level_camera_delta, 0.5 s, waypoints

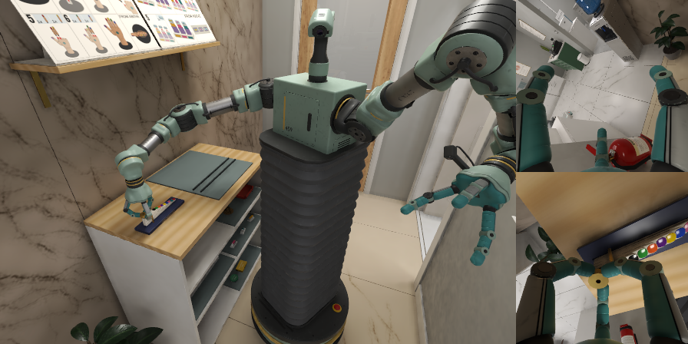R -453 673 808, 0 100 0, 98 0 21, 20, tips 0 -20 132, 12 1 130, -17 12 132. L 351 340 380, -78 41 -47, -37 30 88, 142, tips 0 82 147, 71 -41 147, -71 -41 147. Base. Camera 732, -1 51 86, 100 1 0

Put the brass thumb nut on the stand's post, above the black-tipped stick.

R505500494500634500486t500507497i490499494m510490492 L500500499 B500500500
